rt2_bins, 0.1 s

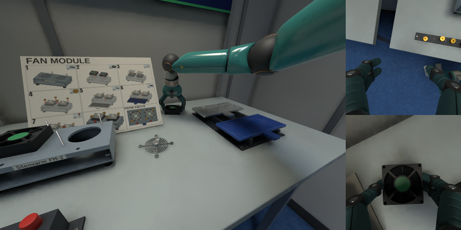R 573 -479 23, 23 -27 -93, -74 -67 1, 75, tips 0 -48 145, 12 44 147, -12 44 147. L 371 338 194, 27 8 -96, -26 -95 -15, 96, tips 0 57 145, 12 -56 147, -12 -55 147. Base. Head -46 25. Camera 172 -66 250, 63 -65 -42, -72 -70 0

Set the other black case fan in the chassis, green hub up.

0 122 127 138 128 128 128 134 128 130 128 128 126 128 128 126 128 128 128 128 128 128 128 60 128 128 128 128 128 128 128 128 128 128 128 128 128 128
